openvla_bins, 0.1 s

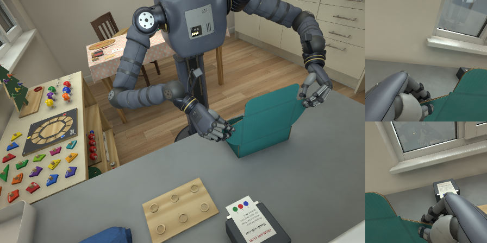R 153 25 662, 87 35 35, 5 65 -76, 0, tips 15 37 124, 21 50 126, 4 53 124, -12 54 122, -28 50 110. L 415 -68 698, -53 82 20, -50 -50 71, 0, tips 15 -39 124, 21 -52 125, 4 -53 125, -13 -52 123, -28 -49 109. Base. Camera 1410, -17 -74 -65

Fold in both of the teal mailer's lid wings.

128 127 129 131 139 138 0 127 127 128 128 127 127 128 128 128 128 127 128 128 128 128 127 127 130 125 116 117 0 128 128 128 128 128 128 128 128 128 128 129 127 128 128 128 128 128 128
